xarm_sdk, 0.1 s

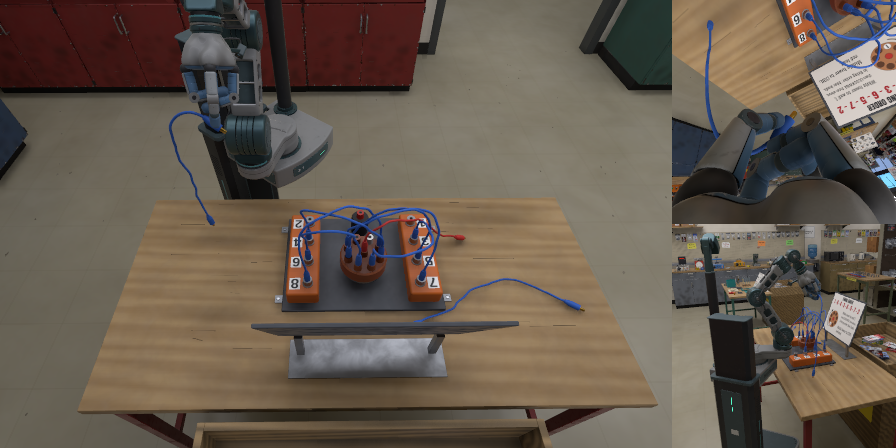R 240 -318 503, 31 -41 -86, 74 -47 49, 9, tips 0 -12 159, -15 0 129, 0 16 158, 23 0 97. Base. Camera 852 -686 990, -39 49 -78, 78 62 0
arm.set_servo_cartesian([239.9, -318.2, 503.4, 150.1, 8.9, 52.6])
arm.set_gripper_position(49)
arm.move_thumb(0.0, -12.2, 159.0)
arm.move_index(-14.9, 0.0, 129.4)
arm.move_middle(0.0, 16.1, 158.0)
arm.move_ring(22.7, 0.0, 97.0)
base.move(0.0, 0.0, 0.0)

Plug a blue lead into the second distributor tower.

arm.set_servo_cartesian([240.5, -318.2, 502.9, 150.2, 9.0, 52.6])
arm.set_gripper_position(0)
arm.move_thumb(0.0, 2.5, 151.2)
arm.move_index(-17.2, 0.0, 127.1)
arm.move_middle(0.0, -2.7, 148.0)
arm.move_ring(23.5, 0.0, 99.4)
base.move(-33.4, -1.9, 7.0)
